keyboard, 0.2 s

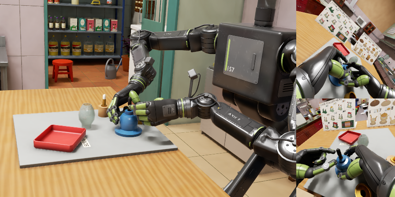R -36 405 1105, 25 67 -70, -94 0 -34, 68, tips 15 5 125, 23 88 125, 6 88 126, -10 40 66, -22 39 60. L -17 353 1082, -77 22 60, 61 0 79, 14, tips 15 -25 124, 16 -64 125, 6 -43 74, -10 -40 65, -21 -39 59. Base. Camera 459, 2 29 96, 100 -7 0

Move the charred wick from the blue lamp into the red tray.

R> s2 x1 L> a5 f2 w5 x1 thumb 0 -1 0 index 0 -1 1 ring 0 0 1 little 0 0 1
